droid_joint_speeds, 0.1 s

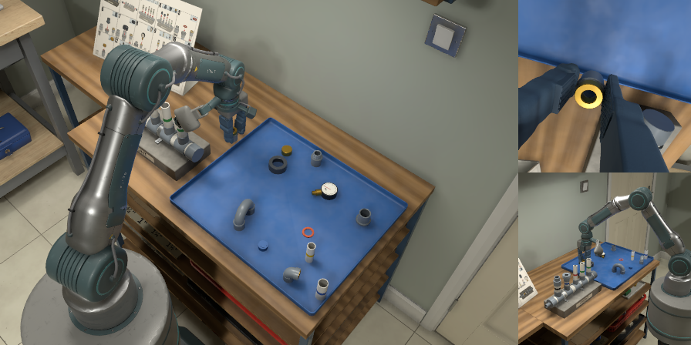R joints -12 34 96 0 50 -76, 596 117 107, 1 0 -100, -100 3 -1, 30. Torso joints 96. Base. Camera -138 -607 1209, 48 40 -78, 65 -76 1

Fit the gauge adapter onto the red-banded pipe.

[-0.19, -0.29, -0.08, 0.00, 0.37, 0.18, 1.00, 0.000, 0.000, 0.000, 0.00]
